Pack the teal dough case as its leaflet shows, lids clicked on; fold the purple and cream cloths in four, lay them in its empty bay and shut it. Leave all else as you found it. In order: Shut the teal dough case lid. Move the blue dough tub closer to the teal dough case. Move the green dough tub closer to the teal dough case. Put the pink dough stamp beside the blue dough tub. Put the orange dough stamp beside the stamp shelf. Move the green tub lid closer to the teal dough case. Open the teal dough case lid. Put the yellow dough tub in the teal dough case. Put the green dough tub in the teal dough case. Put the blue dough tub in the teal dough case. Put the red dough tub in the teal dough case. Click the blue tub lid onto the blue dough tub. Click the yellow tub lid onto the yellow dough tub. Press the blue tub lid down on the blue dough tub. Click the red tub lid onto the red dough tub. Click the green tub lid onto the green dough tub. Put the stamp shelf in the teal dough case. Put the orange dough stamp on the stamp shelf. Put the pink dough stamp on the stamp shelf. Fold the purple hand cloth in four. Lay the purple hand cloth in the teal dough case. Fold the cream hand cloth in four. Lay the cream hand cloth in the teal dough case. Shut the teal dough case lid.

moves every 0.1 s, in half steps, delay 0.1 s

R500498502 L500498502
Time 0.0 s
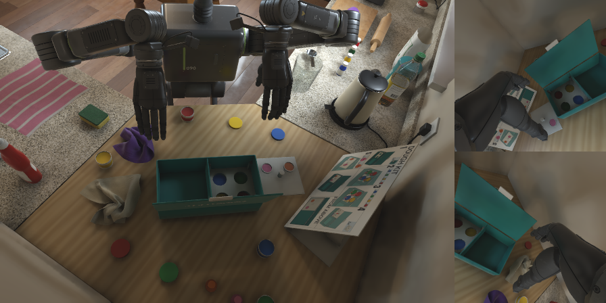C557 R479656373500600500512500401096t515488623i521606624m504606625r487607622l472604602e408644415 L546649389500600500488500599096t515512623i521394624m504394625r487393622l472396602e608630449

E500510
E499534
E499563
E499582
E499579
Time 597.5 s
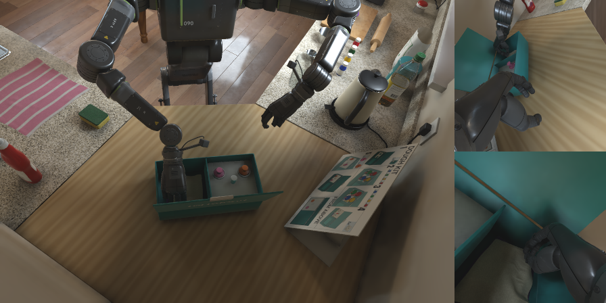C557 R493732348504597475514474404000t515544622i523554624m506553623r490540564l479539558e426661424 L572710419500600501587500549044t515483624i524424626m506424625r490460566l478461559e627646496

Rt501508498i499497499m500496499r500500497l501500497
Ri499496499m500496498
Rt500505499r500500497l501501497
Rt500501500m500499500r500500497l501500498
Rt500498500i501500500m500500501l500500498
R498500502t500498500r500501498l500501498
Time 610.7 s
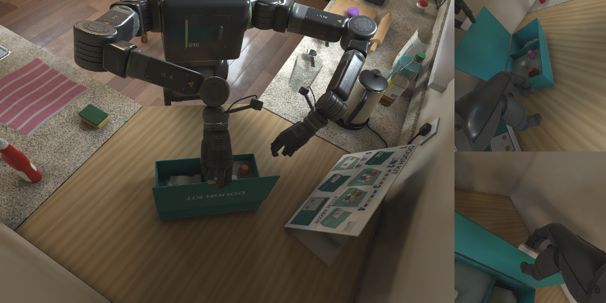C557 R520673342502599485512484402030t515524624i524569625m507569625r490540566l478540559e440624399 L578710390500600501588500548044t515483624i524424626m506424625r490460566l478461559e633646467

R491504539492500499500
R493504539492500499500
R494506537492500499500
R494508537490500499500t500499500i500501500
R492510537490500499500
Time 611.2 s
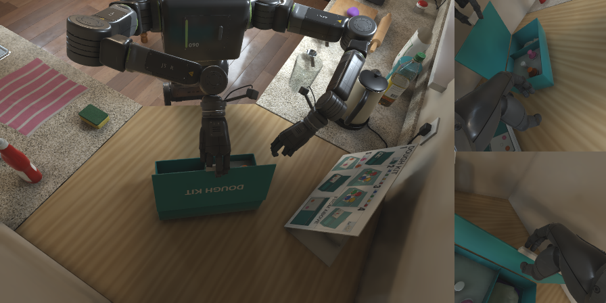C557 R519674351503597477512477403030t515524624i524569625m507569625r490540566l478540559e437622401 L578710390500600501588500548044t515483624i524424626m506424625r490460566l478461559e633646467

R492512537490500499500
R492512535492498499500
R494514536492498499500m500501500e496498502
R494516536492496499500e496498502
R494516536490496499500e496500500
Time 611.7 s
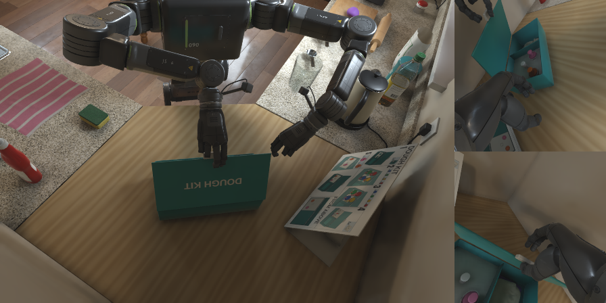C557 R518677359504595470512470406032t515523625i524570625m507570625r490540566l478540559e434622401 L578710390500600501588500548044t515483624i524424626m506424625r490460566l478461559e633646467

R494518536490496499500t500501500e496504498
R494518534490494497500
R494520532490492497500
R494520532492490497500
R494522532492490499500
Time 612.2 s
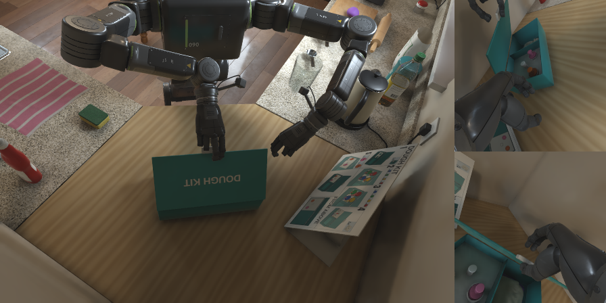C557 R517682366507592462517462409033t515523625i524570625m507570625r490540566l478540559e433623401 L578710390500600501588500548044t515483624i524424626m506424625r490460566l478461559e633646467

R496522530490490499500i500501500
R497524528490488497500
R497526528490488497500t500501499
R495526528492488497500e495516495
R495526528490490497500m500501500e501516494
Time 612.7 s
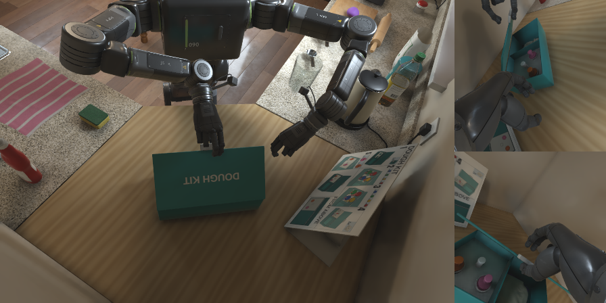C557 R517688372513589457524455414033t515523624i524571625m507570625r490540566l478540559e432627399 L578710390500600501588500548044t515483624i524424626m506424625r490460566l478461559e633646467

R493528525490490497500e499520494
R495528524490488497500t500501500e499522494
R495528522492488497500
R495528522492488497500
R494528519492490497500t500501500
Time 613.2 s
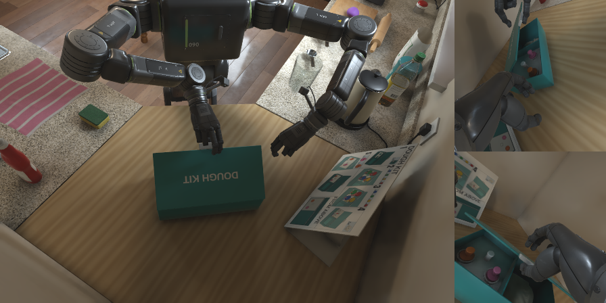C557 R517695377519585452530448420034t515522624i524571625m507571625r490540566l478540559e432632398 L578710390500600501588500548044t515483624i524424626m506424625r490460566l478461559e633646467

R494526515492492497500
R497518512494494497500
R497512508496494498500
R497506506
hold
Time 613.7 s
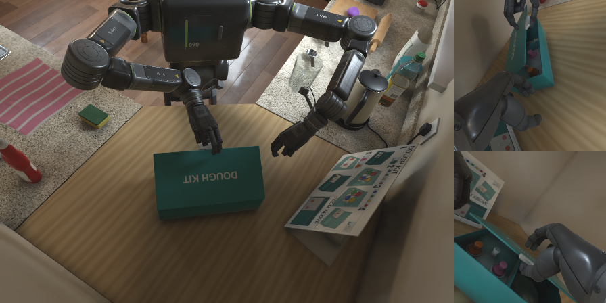C557 R516700380524583449534444425034t515522624i524571625m507571625r490540566l478540559e431638397 L578710390500600501588500548044t515483624i524424626m506424625r490460566l478461559e633646467

hold
hold
R498500502
R498504504498498500500t500501501
R497508506496496500500
R497512508496494498500i500501500e500506498
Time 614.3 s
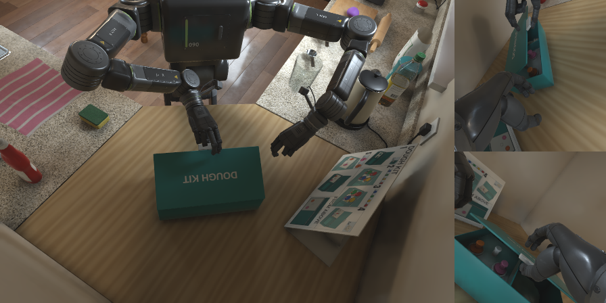C557 R516701381524582449535443425035t515521625i524571625m507571625r490540566l478540559e431639397 L578710390500600501588500548044t515483624i524424626m506424625r490460566l478461559e633646467

R497516508494494497500
R497520508494494497500
R497524508494494497500t500502499
R497522508494492497500t500503499e488536499
R497522508494492497500e484544500
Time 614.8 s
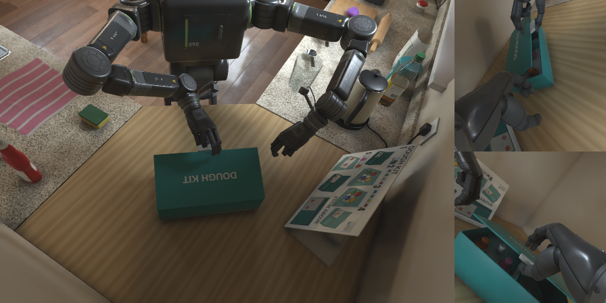C557 R516705382528580446537439430035t515521625i524572625m507571625r490540566l478540559e431642396 L578710390500600501588500548044t515483624i524424626m506424625r490460566l478461559e633645467

R497522506494492497500t500502499m500501500e482546502
R497522506495492495500e480542502
R495522505495492495500e484538502
R495520505495492495500e483538506
R495524505494492497500e481538506
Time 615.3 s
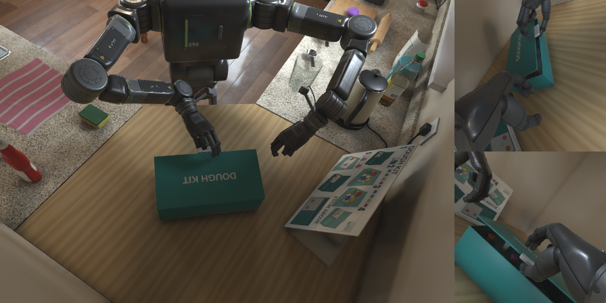C557 R516711383534576445540435435035t515522624i524572625m507572625r490540566l478540559e427652396 L578710390500600501588500548044t515483624i524424626m506424625r490460566l478461559e633645467

R498522504494492497500e481540508
R498520504495492495500t499501500e483536508
R496522504495492495500e479536510
R496522502495494495500e481532508
R498520502496494498500t499500500e483532510
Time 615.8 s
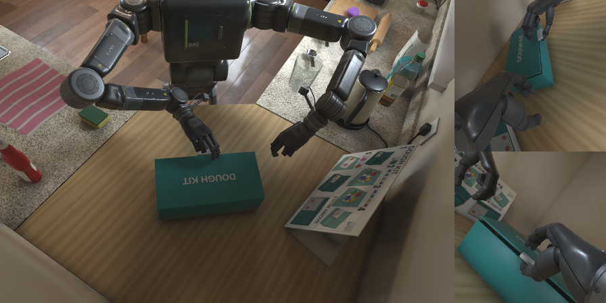C557 R516716384540572444542431441035t515523624i524572625m507572625r490540566l478540559e423661398 L578710390500600501588500548044t515483624i524424626m506424625r490460566l478461559e633646467

R498520504496494498500t500499500e485532510
R498514502496494498500e482530512
R498510502e485522508
hold
hold
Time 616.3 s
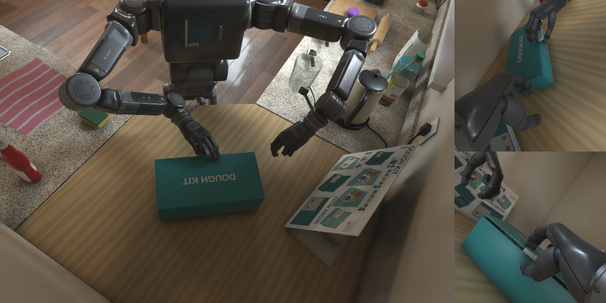C557 R516720384543570443543429445036t515522624i524572625m507573625r490540566l478540559e419668400 L578710390500600501588500548044t515483624i524424626m506424625r490460566l478461559e633646467

hold
L498498502
Rm499498500
hold
R498502502e493512505
R498504502e489518509
R498506502m500498500e489524511
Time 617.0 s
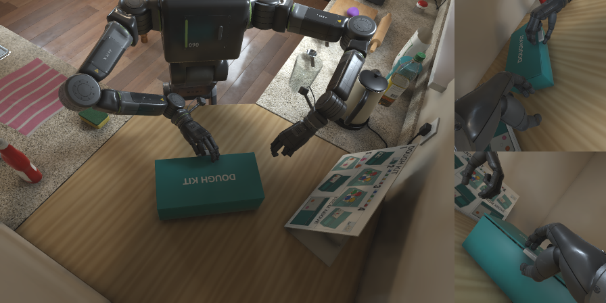C557 R516720384543570443543429444036t515522624i524572625m506573625r490540566l478540559e418669400 L578710390500600501588500548044t515483624i524424626m506424625r490460566l478461559e633646467

R498506502
R498508502
hold
Rm500497499
Rm500496499
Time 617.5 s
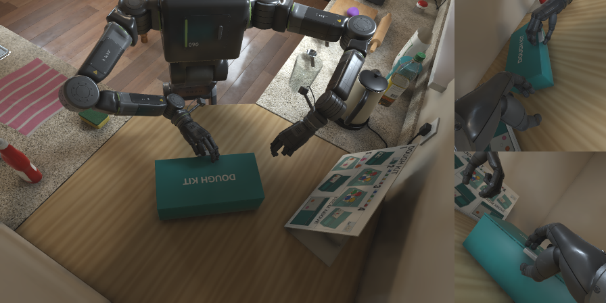C557 R516721384543570443543428445037t515522624i524573625m506574625r490540566l478540559e417672402 L577710390500600501588500548044t515483624i524424626m506424625r490460566l478461559e633646467

hold
Ri499498500m501495499
R498506500
hold
Rm500494499
R500508502i500498500m500494500
R500510502
R500512502
R500514500m500493499
R500516500
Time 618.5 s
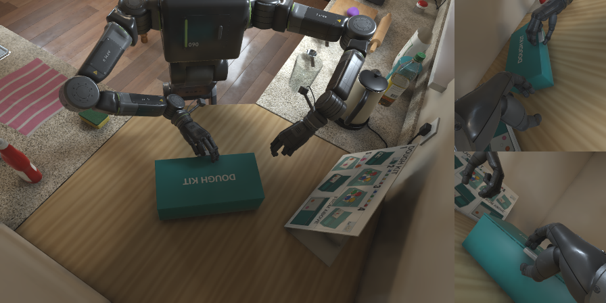C557 R516721384544569442542428445037t515522624i524573626m507574626r490540566l478540559e417673402 L577710390500600501588500548044t515483624i524424626m506424625r490460566l478461559e633646467

Rm500492499
Ri500497500
Rm500491499
R500514500
Ri500497499
Rm499490498
R500512500t500494500i500502499m499495499
R498508502i500503500m500496499
R496504504i500504500m500497499
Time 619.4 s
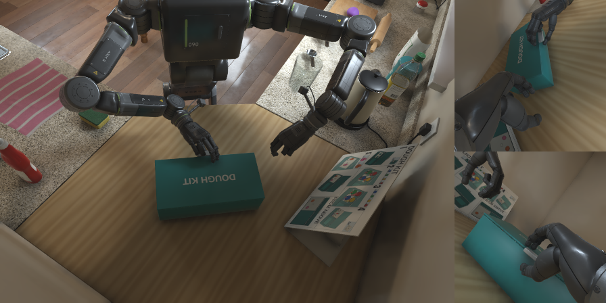C557 R516721384544569442542427446038t515521624i524573625m506574625r490540566l478540559e417673402 L577710390500600501588500548044t515483624i524424626m506424625r490460566l478461559e633646467

R495500505i500503500
R495494505m500496499
R495490507m500496499
R495488507m500497499
R495486509m500499500
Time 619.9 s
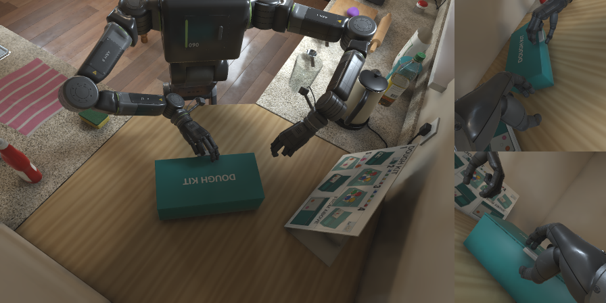C557 R516721385543570443543429444045t515516624i524577625m506574625r490540566l478540559e416672402 L578710389500600501588500548044t515483624i524424626m506424625r490460566l478461559e633646467

R495488505m500504500
Rm500504500
Rm500504500
hold
hold
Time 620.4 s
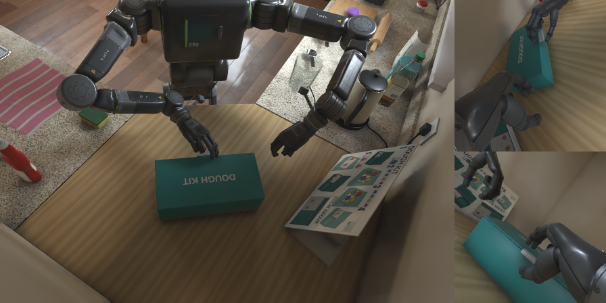C557 R515719385543570444543429444046t515516624i524577625m506577625r490540566l478540559e415671402 L578710390500600501588500548044t515483624i524424626m506424625r490460566l478461559e633646467

R495498507i500501500 L497496506t500501500i500499500m500499500
R492498513502500500500t500498500i500502500m500503500 L499494508t500502500i500498500m500498500
R488498519504498502500 L499492512t500503500i500497500m500497500
R485496522504498502500t500497500i500503500e492492503 L498490516t500502500m500498500
R483494526505498505500t500497500i500503500m500503500e490488503 L498488520t500505500i500495500m500495500
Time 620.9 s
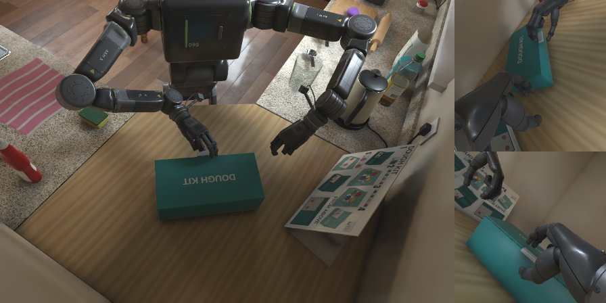C557 R514719388543572445544430443050t515515624i524579625m506580625r490540566l478540559e414672403 L578709391500600501587500548048t515485624i524422626m506421625r490460566l478461559e633646468

R483492528505500505500e492488501 L498486520t500502500i500498500m500498500
R485490524507498507500t501496500i500504500m500504500 L500486520t500506500i500494500m500495500
R488488519509498507500t501497500i500502500m500502500 L500486520t500502500i500498500m500498500
R490482515513496510500t500495500i500505500m500504500 L500486520t500506500i500494500m500494500
R492478513515494512500t500498500i500502500m500502500 L500486520t500502500i500498500m500498500
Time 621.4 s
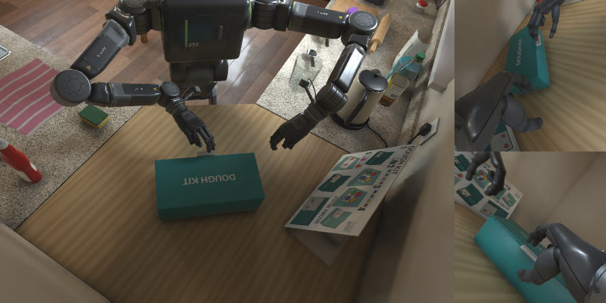C557 R511718393540577450548436440059t515510624i524584625m506584625r490540566l478540559e412668403 L578706395500600501588500548059t515490624i524416626m506416625r490460566l478461559e634645472

R495472511514494514500t500495500i500505500m500505500 L500486520t500506500i500494500m500494500
R495468509514494514500t500498500i500501500m500502500 L500486518t500503500i500498500m500497500
R497464510514494514500t500494500i500506500m500506500 L498486518t500506500i500495500m500494500
R497464508517492512500t500498500i500501500m500501500e496436504 L500486516t500503500i500497500m500497500
R495466505515492512500t500494500i500506500m500506500e498430504 L500488516t500505500i500495500m500495500
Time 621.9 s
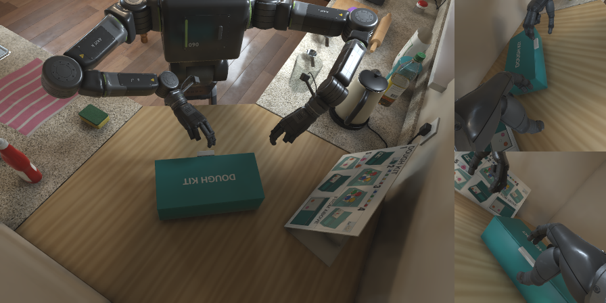C557 R509711396533586462557449436071t515504624i524590625m506590625r490540566l478540559e409658403 L578704399500600501587500548073t515497625i524410626m507409625r490460566l478461559e636645475

R494466503514494514500t500498500i500501500m500502500e493430505 L500488514m500497500
R492468501512492514500t500495500i500505500m500506500 L498488514t500504500i500496500m500496500
R492468501512492514500t500498500i500502500m500501501 L498488514t500503500i500497500m500497500
R488468499511490511500t500495500i500505500m500504500 L498486514t500503500i500497500m500497500
R488468501511490511500t500498500i500502500m500501500 L499488512t501503500i500497500m500497500
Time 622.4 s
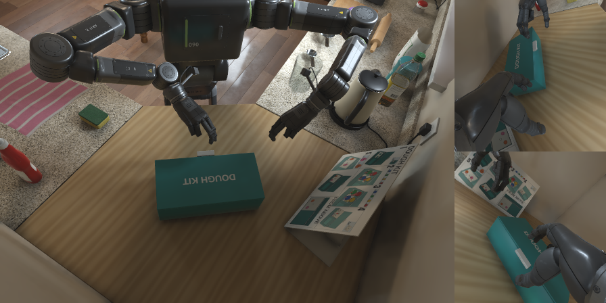C557 R508704396526593474566463435081t515499624i524595625m506595625r490540566l478540559e407643405 L578701402500600501587500548084t514503625i524403626m507404625r490460566l478461559e637644479

R484470498511490511500t500496500i500504500m500504500 L499490510
R484468498511490511500t500499500i500502500m500502500 L499490510t500503500i500497500m500497500
R482468498511490511500t500497500i500503500m500504500 L499490510
R482468498511490511500 L499488510t500503500i499498500m500497500
R480468498511490513500t500497500i500503500m500504500 L499490510i499499500
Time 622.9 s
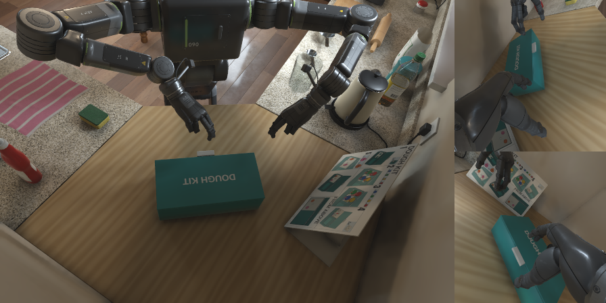C557 R504698396519597484574475438091t515494624i524600625m507600625r490540566l478540559e403630411 L578699404500600501588500548093t515507624i524399626m507400626r490460566l478461559e637644481

R480468498511490513500i500501500m500502500e489460529 L499490510t500502500i500498500m500497500
R480470498509492511500t500498500i499502500m500503500e489474525 L499492508
R482474500509492509500t500498500e485484520 L499492506t500502500m500498500
R484478498507494507500e490484517 L498494504i500498499
R490484499505496505500i500501500e493496509 L498494504
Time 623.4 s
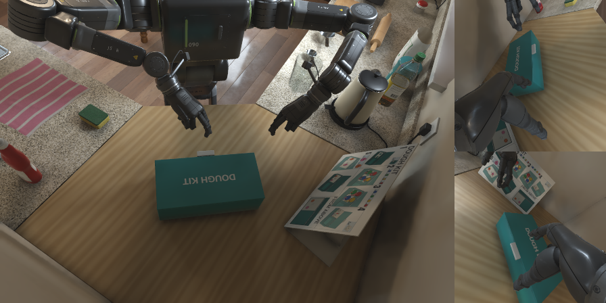C557 R500691396511599492581487442096t515490624i523604625m507604625r490540566l478540559e400621417 L579697406500600501588500548096t515510624i524398626m507396626r490460566l478461559e637644483

R494492499502498502500
hold
R498498502
hold
hold
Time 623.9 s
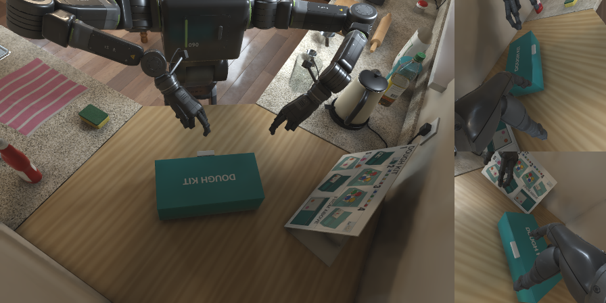C557 R499690396509599494582489443096t515490624i523603625m507604625r490540566l478540559e399621419 L578697406500600501588500548096t515511623i523400626m507396626r490460566l478461559e637644483

hold
hold
hold
hold
hold
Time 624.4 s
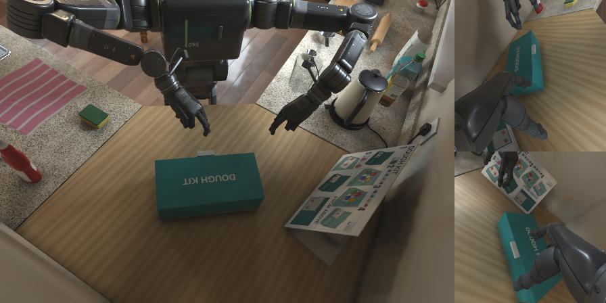C557 R499690396509599494582489443096t515490624i523603625m507604625r490540566l478540559e399621419 L578697406500600501588500548096t515511623i523400626m507396626r490460566l478461559e637644483

done
